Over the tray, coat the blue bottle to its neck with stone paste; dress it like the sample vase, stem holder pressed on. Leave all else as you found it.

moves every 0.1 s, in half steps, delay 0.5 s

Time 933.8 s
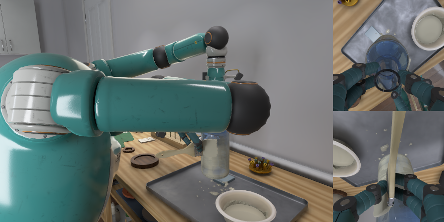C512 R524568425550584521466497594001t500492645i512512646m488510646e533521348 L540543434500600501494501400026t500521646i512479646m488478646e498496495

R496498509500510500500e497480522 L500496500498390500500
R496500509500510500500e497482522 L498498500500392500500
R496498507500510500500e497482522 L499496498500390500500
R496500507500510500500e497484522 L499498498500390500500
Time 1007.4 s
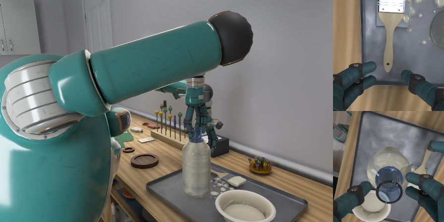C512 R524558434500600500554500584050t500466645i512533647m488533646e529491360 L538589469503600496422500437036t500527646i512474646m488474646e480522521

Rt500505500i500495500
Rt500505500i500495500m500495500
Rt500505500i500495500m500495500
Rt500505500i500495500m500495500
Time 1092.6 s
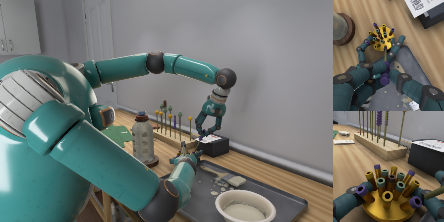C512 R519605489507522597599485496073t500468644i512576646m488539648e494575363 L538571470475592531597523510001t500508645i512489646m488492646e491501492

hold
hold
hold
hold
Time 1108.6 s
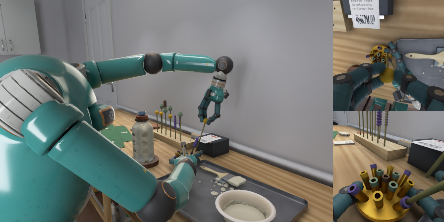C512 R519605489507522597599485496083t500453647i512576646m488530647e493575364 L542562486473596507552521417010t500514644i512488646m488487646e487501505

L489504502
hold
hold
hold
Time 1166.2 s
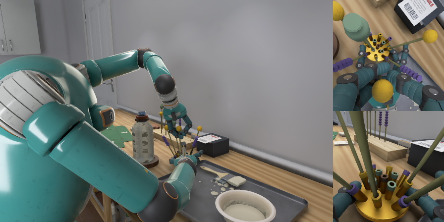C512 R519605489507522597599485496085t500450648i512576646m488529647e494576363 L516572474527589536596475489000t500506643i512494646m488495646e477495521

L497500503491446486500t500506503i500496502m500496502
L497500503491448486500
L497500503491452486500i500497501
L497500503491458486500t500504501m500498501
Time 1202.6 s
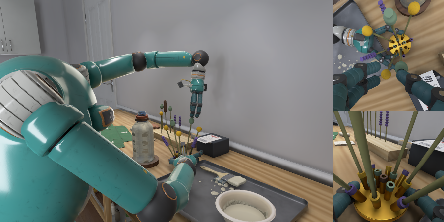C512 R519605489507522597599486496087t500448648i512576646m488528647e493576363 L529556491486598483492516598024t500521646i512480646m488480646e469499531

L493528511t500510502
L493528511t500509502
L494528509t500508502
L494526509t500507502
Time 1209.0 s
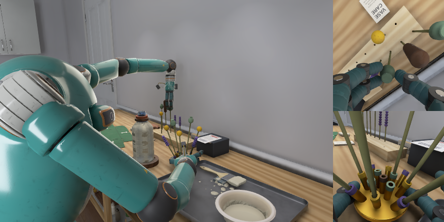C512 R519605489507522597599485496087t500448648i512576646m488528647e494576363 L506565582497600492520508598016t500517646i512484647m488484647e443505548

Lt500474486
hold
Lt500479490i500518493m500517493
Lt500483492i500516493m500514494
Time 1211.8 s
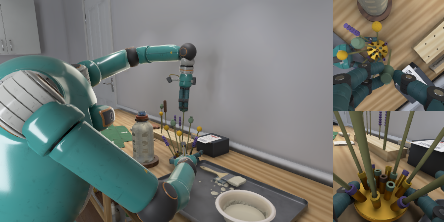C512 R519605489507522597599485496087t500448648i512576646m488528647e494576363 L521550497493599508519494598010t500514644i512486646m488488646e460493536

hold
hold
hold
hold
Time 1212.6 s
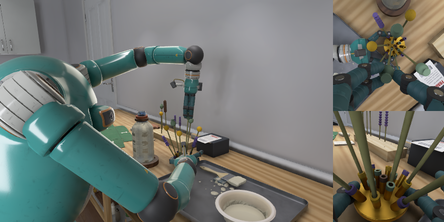C512 R519605489507522597599485496087t500448648i512576646m488528647e494576363 L523554480492599509520492598010t500514644i512486646m488488646e472494525

L501504502
L501508504
L501506504
hold
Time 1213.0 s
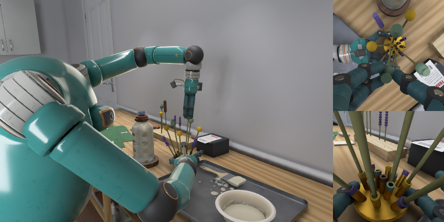C512 R519605489507522597599485496087t500448648i512576646m488528647e494576363 L523554480492599509520492598010t500514644i512486646m488488646e472494525

hold
hold
L500502500
L500506500
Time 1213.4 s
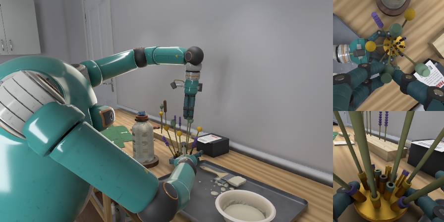C512 R519605489507522597599485496087t500448648i512576646m488528647e494576363 L523555481492599509520492598010t500514644i512486646m488488646e472494526

L500510502
L500514502
L501520504
L501526506500500502500
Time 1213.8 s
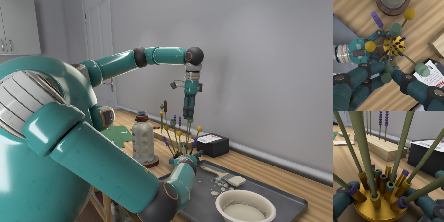C512 R519605489507522597599485496087t500448648i512576646m488528647e494576363 L523555481492599509520492598010t500514644i512486646m488488646e472494526

L498532508
L496534507
L497530505
L499526506
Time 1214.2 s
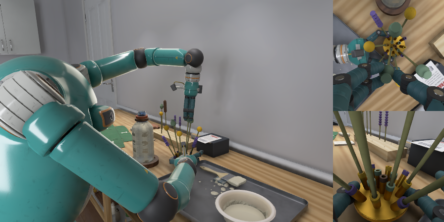C512 R519605489507522597599485496087t500448648i512576646m488528647e494576363 L523557481492599509520493598010t500514644i512486646m488488646e472495526

hold
hold
hold
hold
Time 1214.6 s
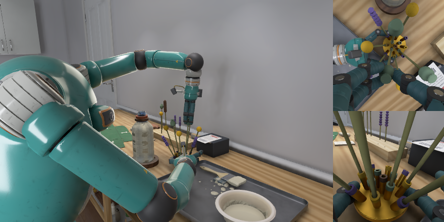C512 R519605489507522597599486496087t500448648i512576646m488528647e494576363 L523561482491599509520493598010t500513644i512486646m488487646e472497527

hold
hold
hold
hold
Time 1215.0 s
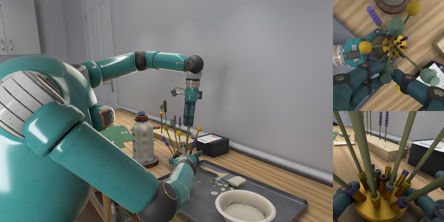C512 R519605489507522597599486496087t500448648i512576646m488528647e494576363 L523562482491599509520493598010t500513644i512486646m488487646e472498527

Lt500477488i500523489
hold
L502500500500500500500
hold
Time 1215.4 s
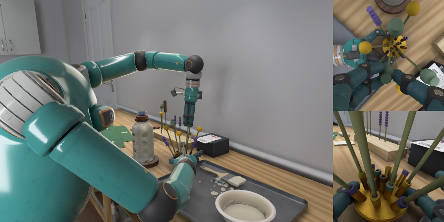C512 R519605489507522597599485496087t500448648i512576646m488528647e494576363 L523562482491599509520493598010t500513644i512486646m488487646e472498527

hold
hold
hold
Lt500488495i500512495m500510496
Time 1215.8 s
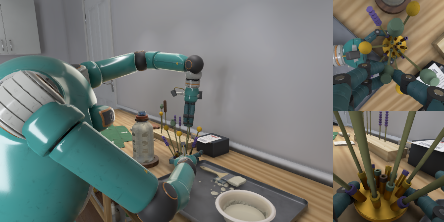C512 R519605489507522597599485496087t500448648i512576646m488528647e494576363 L523562482491599509520493598010t500513644i512486646m488487646e472498527

Lt500499500i500501500m500501500
Lt500501500i500499500m500499500
Lt500502500i500497500m500497500
Lt500503500i500497500m500497500
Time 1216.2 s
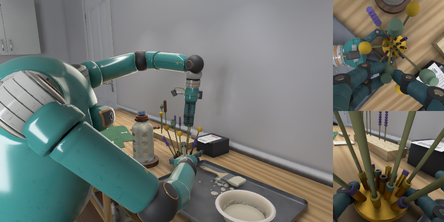C512 R519605489507522597599485496087t500448648i512576646m488528647e494576363 L524562482491599509520493598010t500514644i512486646m488487646e472498527

Li500497500
Lm500498500
hold
Lt500501500i500499500m500497500
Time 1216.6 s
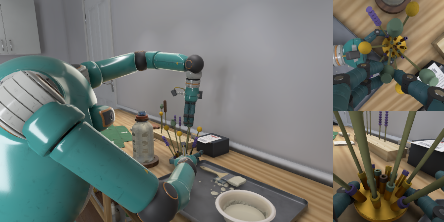C512 R519605489507522597599485496087t500448648i512576646m488528647e494576363 L524562482491599509520493598014t500516645i512484646m488485646e472498527

Lt500502500i500499500
L500488502t500502500
L499466504t500502500i500499500
L494460525m500499500
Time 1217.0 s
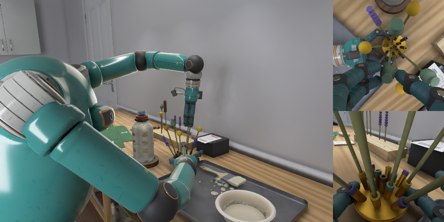C512 R519605489507522597599485496087t500448648i512576646m488528647e494576363 L524562482491599509520493598020t500518645i512481646m488483646e472498527

L485472566498500500500
L479484598496500499500
L477490610496500499500t500501501
Rt500504501 L475496609496500499500
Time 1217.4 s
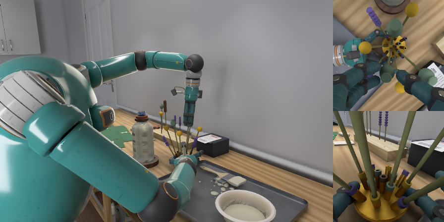C512 R519605489507522597599485496087t500448648i512576646m488528647e494576363 L524560483491599509520493598023t500520645i512480646m488480646e472498527

Rt500502501 L477496608497500497500
L477494608m500502500
L477490610499500498500
L475492607497500497500e443492524
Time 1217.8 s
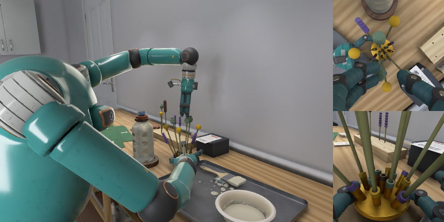C512 R519604490507521597599485496086t500449648i512576646m488528647e494575363 L520554498492599507520495598025t500521645i512480646m488478647e464495534

L475492607497500497500
L477492608497500497500
L477494608497500497500
L475494607496500499500
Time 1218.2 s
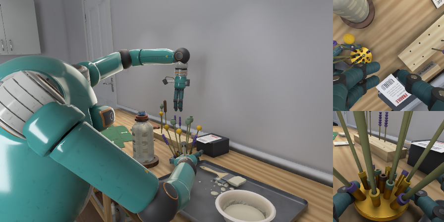C512 R519605489507521597599485496087t500448649i512576646m488527647e494576363 L515553521493600504520497598026t500522646i512480646m488479647e449496543

L475492607496500499500
L477492608499500498500
L477492608499500498500
L477494606499500498500
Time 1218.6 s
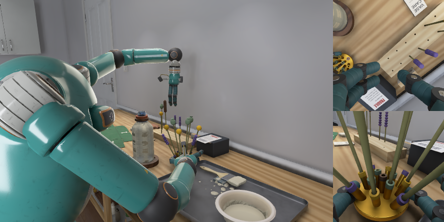C512 R519605489507521597599485496087t500448649i512576646m488527647e494576363 L510552544496600501520500598025t500522646i512480646m488480647e438495548

L478494602497500497500
L482498588
L487506563500502498500
L493508537
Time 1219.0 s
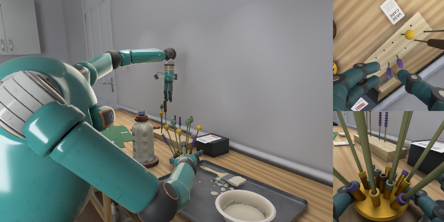C512 R519605489507521597599485496087t500448649i512576646m488527647e494576363 L504550568497600498519502598025t500522646i512480646m488480647e434496549

hold
hold
L500500500
hold
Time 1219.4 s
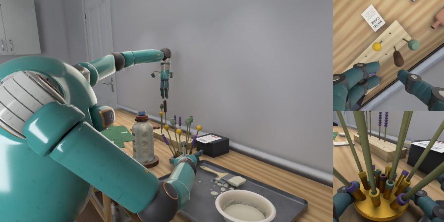C512 R519605489507521597599485496087t500448649i512576646m488527647e494576363 L500549588498600495519505598025t500522646i512480646m488480647e438499549

hold
L501522502496498499500
L501544502494498499500
L501550502
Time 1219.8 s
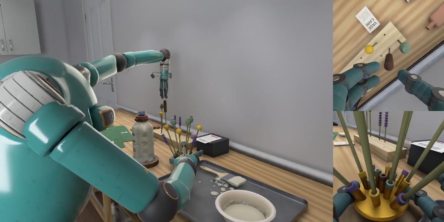C512 R519605489507521597599485496087t500447649i512576646m488527647e494576363 L499550591499600496520504598025t500522646i512480646m488480647e440500548

L500540502498500500500
L500524500498500500500
hold
hold
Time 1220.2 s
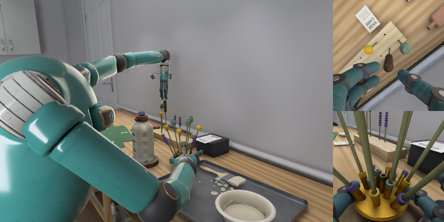C512 R519605489507521597599485496087t500447649i512576646m488527647e494576363 L499553591499600495519505598025t500522646i512480646m488480647e441500548

hold
hold
L500498502t500494500i500505500m500505500
hold
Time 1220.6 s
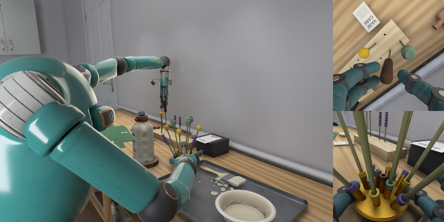C512 R519605489507521597599485496087t500447649i512576646m488527647e494576363 L499560591499600493519507598025t500522646i512480646m488480647e441504549

L500498500t500494500i500505500m500505500
Lt500494500i500505500m500505500
Lt500494500i500505500m500505500
Lt500494500i500505500m500506500
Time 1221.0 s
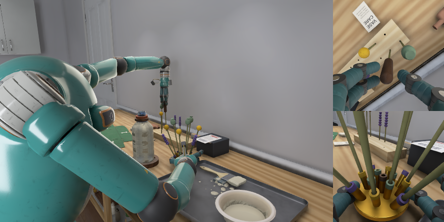C512 R519605489507521597599485496087t500447649i512576646m488527647e494576363 L499560591499600493519507598025t500522646i512480646m488480647e441504549

Lt500498499i500501499m500501499
Lt500489494i500508496m500508496
Lt500479488i500516492m500516492
Lt500473484i500522490m500521490
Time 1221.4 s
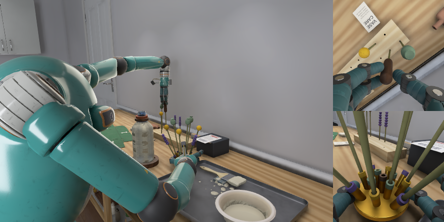C512 R519605489507521597599485496087t500447649i512576646m488527647e494576363 L499560591499600493519507598011t500514646i512486647m488486647e441504549

hold
hold
L500472500
L501444496
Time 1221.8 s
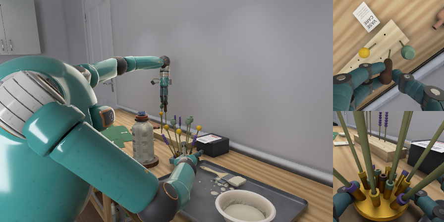C512 R519605489507521597599485496087t500447649i512576646m488527647e494576363 L499560591499600493519507598006t500511645i512487646m488488646e441504549

L505428481
L508430459e484462498
L512456429e462464504
L516486405e457480508
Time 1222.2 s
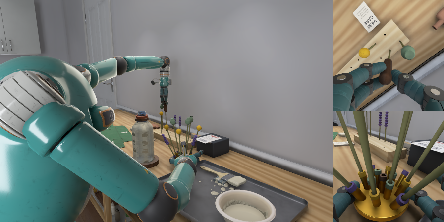C512 R519605489507521597599485496087t500447649i512576646m488527647e494576363 L499559591499600493519507598005t500510645i512488646m488489646e441504549

L519500393
L519500393
L519498393500500500500
L519498393
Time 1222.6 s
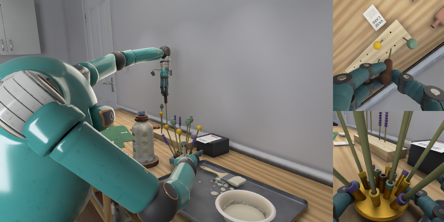C512 R519605489507521597599485496087t500447649i512576646m488527647e494576363 L500544585500600493519507598005t500510645i512488646m488489646e440498548

L519500393
L520500396
L520500396
L521500394500502500500e531492491
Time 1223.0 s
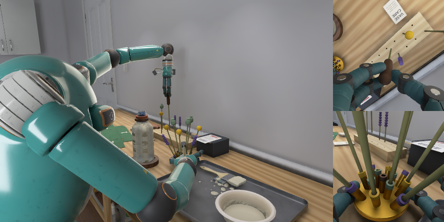C512 R519605489507521597599485496087t500447649i512576646m488527647e493576363 L504544563500600494519506598005t500510645i512488646m488489646e432495549

L519498393e536490486
L518498395e543492483
L520498396500500500500
L520502396
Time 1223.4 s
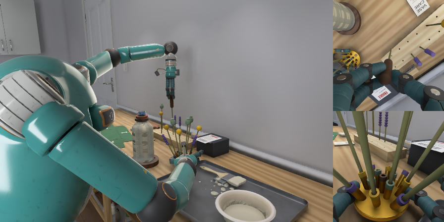C512 R519605489507521597599485496087t500447649i512576646m488527647e493576363 L508544540500600494519506598005t500510645i512488646m488489646e433494549

L520500398500500500500
L518502406
L512514433
L507524463
